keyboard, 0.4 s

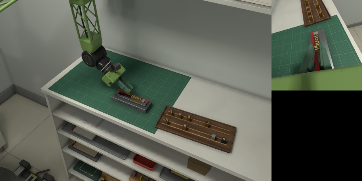R -12 853 979, 71 58 -40, -48 0 -87, 16. Base. Camera 924, 1 65 76, 100 -1 0

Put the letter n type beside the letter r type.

> d1 f16 x16
